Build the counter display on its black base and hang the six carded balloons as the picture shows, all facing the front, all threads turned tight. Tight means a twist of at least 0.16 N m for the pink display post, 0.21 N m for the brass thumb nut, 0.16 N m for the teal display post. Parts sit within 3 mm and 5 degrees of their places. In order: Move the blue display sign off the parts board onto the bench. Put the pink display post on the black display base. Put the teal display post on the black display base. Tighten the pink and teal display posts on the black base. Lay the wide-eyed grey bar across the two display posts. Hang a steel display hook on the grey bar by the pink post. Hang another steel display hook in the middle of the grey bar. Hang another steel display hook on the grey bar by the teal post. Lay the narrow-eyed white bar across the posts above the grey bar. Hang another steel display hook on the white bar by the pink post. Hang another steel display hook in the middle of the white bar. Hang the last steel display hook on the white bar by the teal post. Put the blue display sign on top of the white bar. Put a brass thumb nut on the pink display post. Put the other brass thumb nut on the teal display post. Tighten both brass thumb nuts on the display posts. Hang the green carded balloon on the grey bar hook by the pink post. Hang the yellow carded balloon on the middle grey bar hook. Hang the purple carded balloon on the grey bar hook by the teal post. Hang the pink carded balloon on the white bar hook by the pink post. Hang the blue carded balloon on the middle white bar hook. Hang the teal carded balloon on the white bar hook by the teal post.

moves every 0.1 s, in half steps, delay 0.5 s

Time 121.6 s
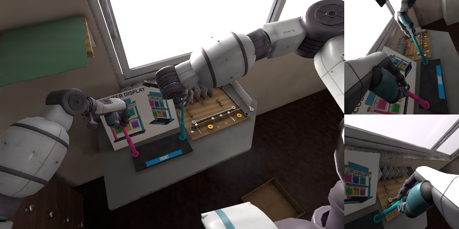C550 R502645383501600500546499589004t518545653i530569654m506571654e600561372 L439645358500600500439500421002t524455653i530434654m506431656e400600229

R500500500498492501500t500499500i500501500m500501500 L496500505500492500500i500499500
R502502499500466500500i500501500m500501500e531492503 L498500504500468500500t499501500i500499500m500499500
R502502499500438500500t500498500i500503500m500503500 L497500502500440500500t499503500i500496500m500497500
R502500496498422501500t501495500i499506500m500505500e579492510 L498500501498422501500t498507500i500490500m501492499
R503498498498420501500t502495500i499507500 L499500503500420500500t497508500i499488501m500493499
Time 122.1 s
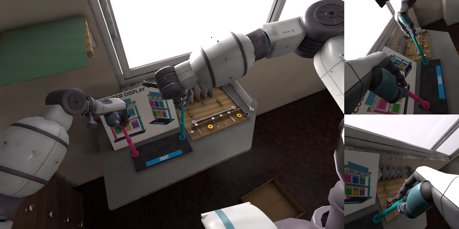C550 R502644383501600500546499589007t518544653i531570654m506572654e599561372 L438645358500600500439500421005t525456653i530433654m506430656e400600230

R502500499498420501500t503497500i499504500e586508509 L501502504500422500500t498504500i499490500
R499504498498418501500e589518510 L501504502500422500500t499500500i499497501m500499500
R499500498498414504500e594518507 L501502502500416500500t499497500i500501500
R502496499498410504500 L502498503499412503500
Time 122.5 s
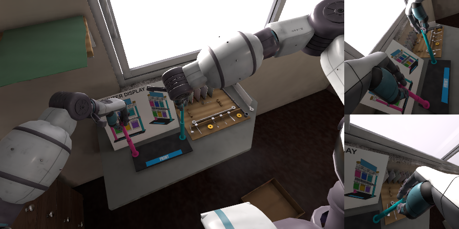C550 R502645382502600500513500599013t518541653i531574654m506575654e609560373 L438645359500600499471499404012t524460653i531428654m506426655e400599226

R506498498498412504500t500503500i500498500m500497500e585518501 L504500502499414503500t499496500m500504500e495508571
R504500499498418504500t500504500i500497500m500495500e571512498 L502500503499420503500t500495500i500504500m500506500
R503500501498424504500 L499498503497426502500t500495500
R500500500498426504500t500503500i500497500m500495500 L498502501497428502500t500495500i500504500m500506499
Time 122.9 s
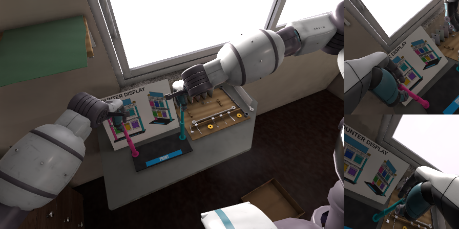C550 R502645382503600500458501591019t521538653i530578654m506578654e625562375 L438645359501600500526499404022t522463653i530421655m506422655e400600227

R501500502498428504500t500503500i500497500m500495500 L498502501497430502500t500501500i500505500m500506500
R501498502498430504500i500496500m500495500 L501500502497432502500m500505500
R502500503498434504500t500503500i500496500m500499500e513584515 L501500502496436501500i500505500m500501500e513506588
R501500502498454501500t500503499i500498499m500499499e506586515 L501500502496456501500i500505500m500499499
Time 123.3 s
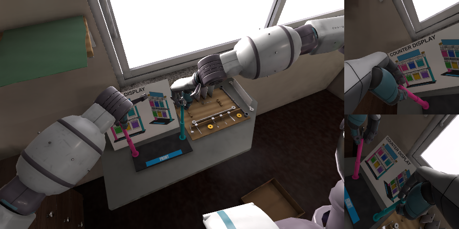C550 R503644382502600501415502553013t521541653i530575654m506574654e638565375 L439645360501600501574500433013t521459653i530424654m506427655e400601241

R501502502498482501500t501509497i500494498m500498498 Li500505500
R499500498501516502500t501515495i500491496m500496498 L503500498497516502500i500505500
R498498497501546502500 L502500496498546501500t501493498i500503498m500503499
R498498497501562502500t500510497i499492497e495438489 L502500496500562500500t501488497i500505497m500506498
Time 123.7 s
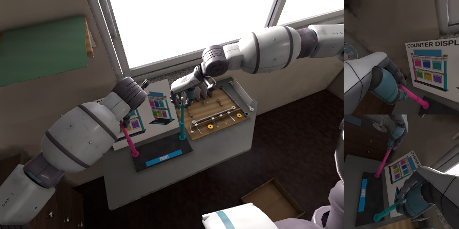C550 R503644382501600501400501508008t522543653i530573655m506569655e643576377 L438645360501600501597499475010t521460654i530429655m506431655e401604257

R496498498500566500500t502510497i499493498 L501502497500568500500t502483495i499509495m501507497
R497498499502570499500t503512497i499492498e470444491 L501502497502572499500
R496498501502574499500t504511497i500494498 L498502497501574497500t500486495m501506497
R496498501503576501500t506512497i500494498e452464496 L498500497501576497500
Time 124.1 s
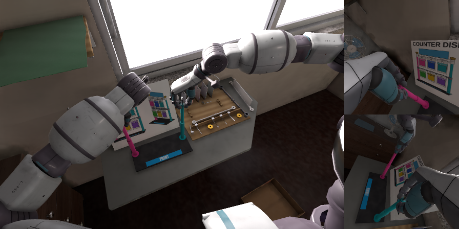C550 R504645382501600500401501514005t521545652i530572654m506568653e644579377 L438645360500600500595500469007t521459653i530433655m506429655e401604257

R496498501502582499500t507509498i499496499 L498500497501582497500
R497498502502586499500t508510497i499496499e419464494 L498500497502586496500
R498498504503586498500t507512496i499496498m501494497 L495500496502586496500
R498500504503582498500t504511497i499497499m501494498 L495500496502582496500
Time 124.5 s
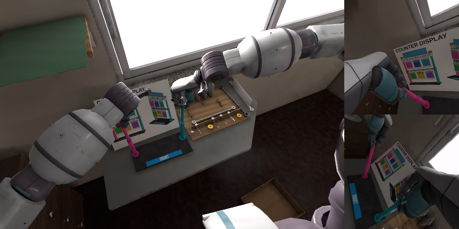C550 R503645382501600499420501559004t517545652i530570654m505569654e639569376 L439645360499600499569500427003t523456653i530434654m506431654e400602241

R499500503501580497500t503510497i499499499e410484491 L494500499502578496500
R501500504501578497500t502508497i499501500 L494498499502578496500t498486496m500506498
R501500502501580497500t503511497i500499500m501492497 L494498499501578497500
R501502502501578497500t502513496i500498499m501491496e415504488 L493498500501578497500
